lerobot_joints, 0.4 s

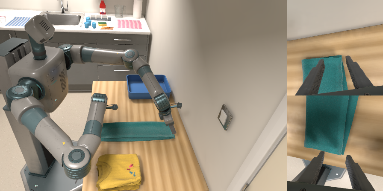R joints 80 36 -83 136 -90 87 83, 385 -91 870, -11 15 -98, 27 -95 -18, 55. L joints 99 1 -117 59 85 -70 78, 816 25 868, 37 20 -91, 30 -95 -9, 55. Torso joints 631. Base. Camera 704 -914 1798, -7 79 -61, 98 16 8
{"right_j1.pos": 80.2, "right_j2.pos": 36.0, "right_j3.pos": -82.6, "right_j4.pos": 136.3, "right_j5.pos": -89.8, "right_j6.pos": 87.1, "right_j7.pos": 83.4, "right_grip.pos": 43, "left_j1.pos": 98.8, "left_j2.pos": 0.6, "left_j3.pos": -117.0, "left_j4.pos": 59.3, "left_j5.pos": 85.5, "left_j6.pos": -70.2, "left_j7.pos": 78.1, "left_grip.pos": 43, "t1.pos": 631.0, "forward.pos": 0.0, "left.pos": 0.0, "turn_left.pos": 0.0}

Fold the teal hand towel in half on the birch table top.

{"right_j1.pos": 82.7, "right_j2.pos": 34.5, "right_j3.pos": -81.9, "right_j4.pos": 136.5, "right_j5.pos": -87.9, "right_j6.pos": 89.2, "right_j7.pos": 85.5, "right_grip.pos": 43, "left_j1.pos": 100.2, "left_j2.pos": 2.9, "left_j3.pos": -115.4, "left_j4.pos": 62.2, "left_j5.pos": 85.8, "left_j6.pos": -69.6, "left_j7.pos": 78.5, "left_grip.pos": 43, "t1.pos": 631.0, "forward.pos": 0.0, "left.pos": 0.0, "turn_left.pos": 0.0}
